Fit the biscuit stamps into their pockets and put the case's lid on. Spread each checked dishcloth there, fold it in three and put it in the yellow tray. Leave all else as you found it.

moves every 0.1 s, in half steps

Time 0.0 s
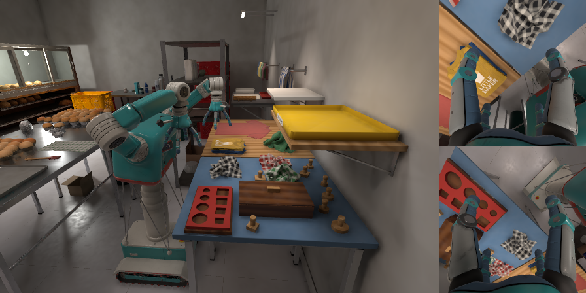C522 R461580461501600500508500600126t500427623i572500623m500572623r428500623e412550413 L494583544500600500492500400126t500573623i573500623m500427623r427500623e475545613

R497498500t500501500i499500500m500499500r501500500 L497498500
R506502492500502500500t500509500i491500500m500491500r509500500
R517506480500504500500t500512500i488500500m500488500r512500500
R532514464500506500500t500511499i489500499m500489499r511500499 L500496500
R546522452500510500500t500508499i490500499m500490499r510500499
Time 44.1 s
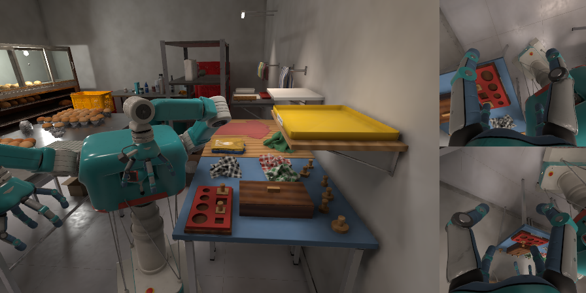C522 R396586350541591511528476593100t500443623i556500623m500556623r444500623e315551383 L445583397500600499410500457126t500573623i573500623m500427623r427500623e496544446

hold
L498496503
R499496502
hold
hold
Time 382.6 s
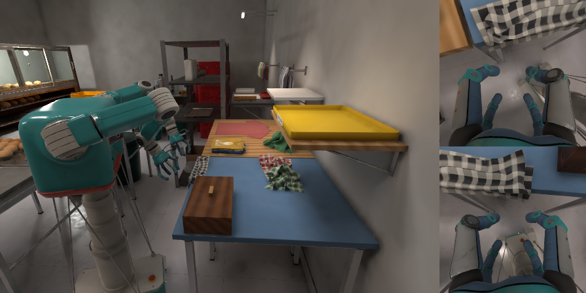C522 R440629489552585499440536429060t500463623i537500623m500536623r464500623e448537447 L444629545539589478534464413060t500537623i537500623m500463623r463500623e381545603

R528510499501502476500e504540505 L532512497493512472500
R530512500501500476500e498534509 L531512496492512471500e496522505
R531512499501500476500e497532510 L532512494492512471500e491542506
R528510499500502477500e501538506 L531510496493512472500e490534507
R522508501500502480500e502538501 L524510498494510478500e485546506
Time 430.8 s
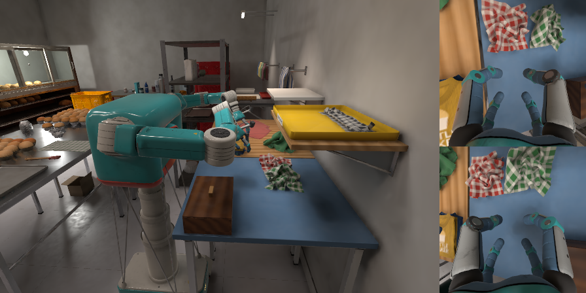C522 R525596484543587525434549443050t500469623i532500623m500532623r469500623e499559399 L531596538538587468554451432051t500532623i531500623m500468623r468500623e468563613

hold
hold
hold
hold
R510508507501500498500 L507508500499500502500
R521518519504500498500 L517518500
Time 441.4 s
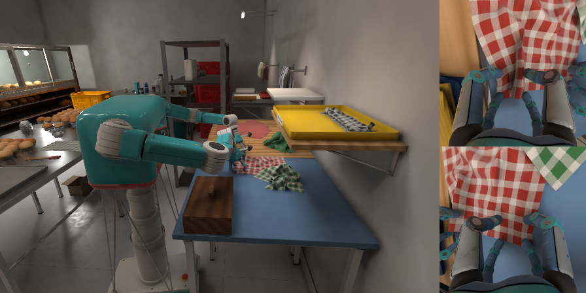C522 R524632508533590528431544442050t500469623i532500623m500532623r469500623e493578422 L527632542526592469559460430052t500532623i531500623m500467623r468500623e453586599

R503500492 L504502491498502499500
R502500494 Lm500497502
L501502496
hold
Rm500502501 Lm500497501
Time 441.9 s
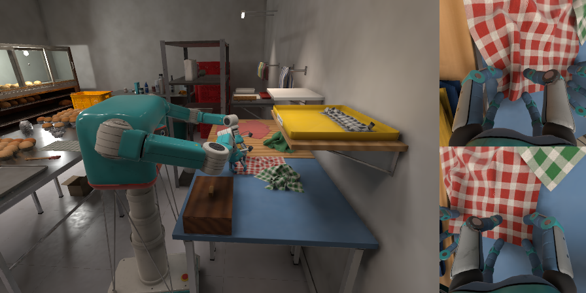C522 R524632507534590528431544442050t500469623i532500623m500532623r469500623e493578421 L527632541526591469558459429050t500532623i531500623m500468624r468500623e453586598

hold
R497498498 L497498500500500500500 B500500500
R491498496 L491498498
R482500494499500502500 L482500497500500500500m500496501
R476500489m500503501 L477502497502500501500
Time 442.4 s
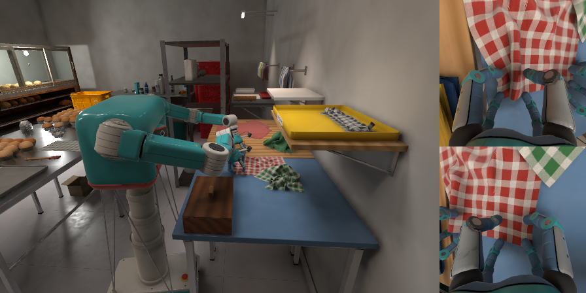C522 R522632506533590528431543442049t500469623i532500623m500531623r469500623e493579420 L525632541526592469558460429050t500532623i531500623m500468624r468500623e452586599

R471500485498500503500 L471500498
R469500484 L468500496502500501500
R468500486498500503500m500504502 L468500496502500501500
R468500486 L470502497
R468500486498500503500m500505502 L470502497502500501500
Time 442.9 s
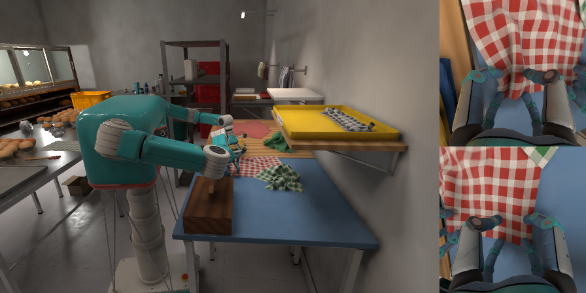C522 R514633502531591526430540442048t500469623i532500623m500530623r469500623e494580416 L518632540525592470558461429049t500532623i531500623m500469623r468500623e449586602

R468502486m500506501 L467500497
R468502483498500503500 L467502497500500503500m500494501
R468500483m500507501 L470502497500500503500
R468500486496500502500 L470500497503500502500
R470502487496502502500m500507501 L468500496m500493501
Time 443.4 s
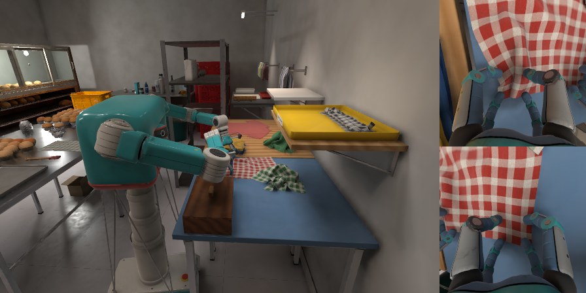C522 R506633498529593524429537441048t500469623i532500623m500530623r469500623e494581413 L510632539523593472559464428049t500532623i531500623m500469623r468500623e446586604

R468502486498502503500m500507501 L468502496502500501500
R469500484m500508501 L468502496
R471500485499500502500 L471502498502500501500
R477500490499500502500 L476500499m500493501
R485500494499500502500m500508502 L484500498
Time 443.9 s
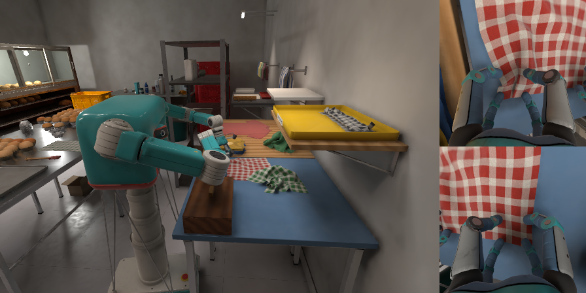C522 R498633495527594522427535441050t500469623i532500623m500531623r469500623e493582411 L503632538522594474559465427050t500532623i531500623m500469623r468500623e443586606

L491500498
Lm500494502
hold
hold
R501484498
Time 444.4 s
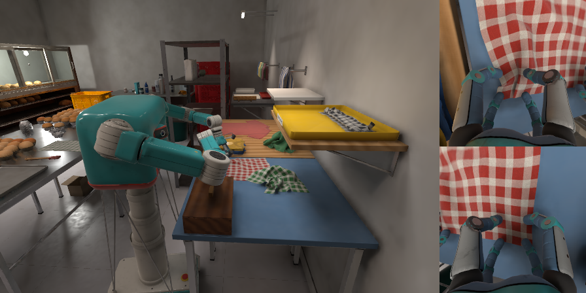C522 R497633494526594522427534441050t500469623i532500623m500532623r469500623e493582411 L502632538522594474559466427051t500532623i531500623m500468623r468500623e442586607

R507468498501500498500
R525456497501500496500m500501500
R544454491502500494500m500495499
R560462488502500494500m500494499
R568474484502500494500 Lm500494502
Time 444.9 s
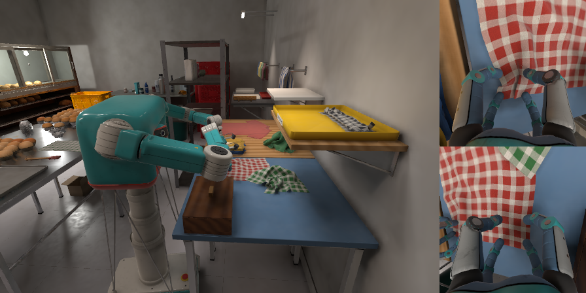C522 R506623492530593523428537441052t500469623i532500623m500534624r469500623e496576408 L502632538522594474559466427051t500532623i531500623m500468623r468500623e442586607

R572480484502500494500
R572482484502500494500
R572482484502500494500
R570484483502502491500
R572494482502502491500
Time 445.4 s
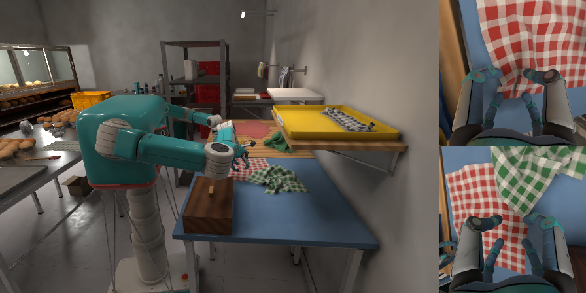C522 R527619488535590524431543442050t500469623i532500623m500532624r469500623e497572403 L502632538522594474559466427050t500532623i531500623m500468623r468500623e442585607

R570504483502500491500
R570514483502500491500
R565520484500502490500
R552518487499502492500
R536512492499500494500
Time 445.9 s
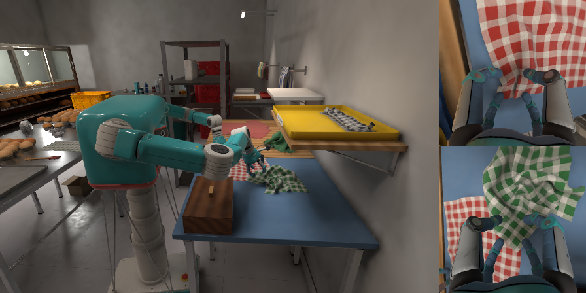C522 R545623483542587524433548443050t500469623i532500623m500532624r469500623e497573403 L502632538522594474559466427050t500532623i531500623m500468623r468500623e442585607

R519504494
R507498498501500498500
R500496500
hold
hold
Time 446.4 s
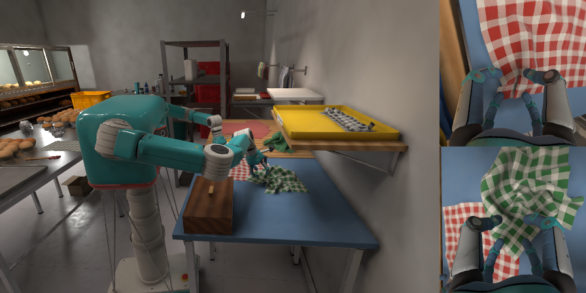C522 R548624482544587524434549443050t500469623i532500623m500532624r469500623e497573403 L502632538522594474559466427050t500532623i531500623m500468623r468500623e442585607

R502504497
R508510493501502498500
R510518490
R511524488501500498500
R508522493
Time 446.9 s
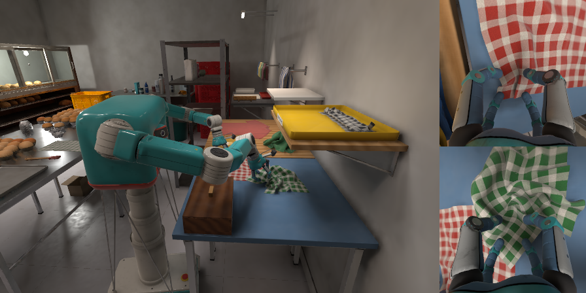C522 R550629480545586525434550444050t500469623i532500623m500532624r469500623e496575402 L502632538522594474559466427050t500532623i531500623m500468623r468500623e442585607

R501516498501500498500
R499508502
hold
hold
Lm500494501
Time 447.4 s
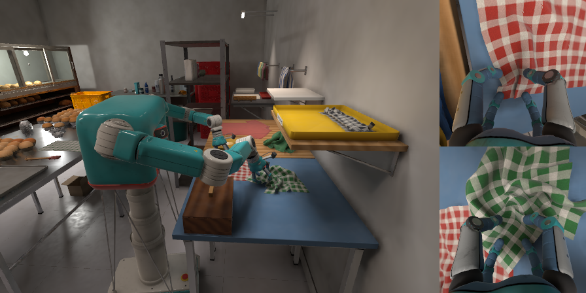C522 R550631480545586525435551444050t500469623i532500623m500532624r469500623e496577402 L502632538522594474559466427050t500532623i531500623m500468623r468500623e442585607

hold
R497498500
R497500500
R498502499
R500502500
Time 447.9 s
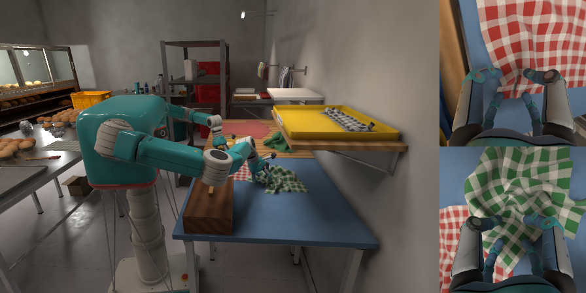C522 R550631480545586525435551444050t500469623i532500623m500532624r469500623e495577402 L502632538522594474559466427051t500532623i531500623m500468623r468500623e442585607

hold
R499500502
R498502499
hold
R500502493m500501500
